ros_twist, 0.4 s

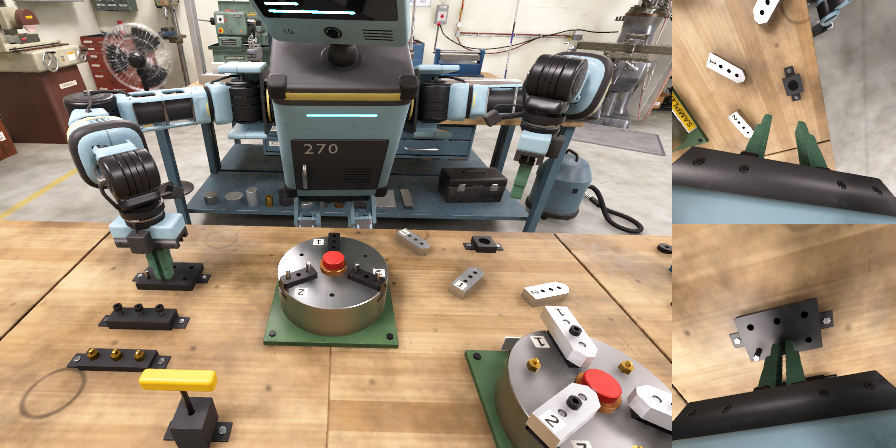R 488 -362 35, 0 1 -100, 7 100 1, 7. L 410 345 171, 0 0 -100, -83 56 0, 34. Base. Camera 1016 -58 480, -84 5 -54, 5 100 2

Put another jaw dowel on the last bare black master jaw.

right_twist: {linear: {x: 0.000, y: 0.001, z: 0.018}, angular: {x: -0.01, y: 0.00, z: 0.01}}
right_gripper: {position: 0.000}
left_twist: {linear: {x: 0.000, y: 0.000, z: 0.000}, angular: {x: 0.00, y: 0.00, z: 0.00}}
left_gripper: {position: 0.034}
cmd_vel: {linear: {x: 0.000, y: 0.000}, angular: {z: 0.000}}
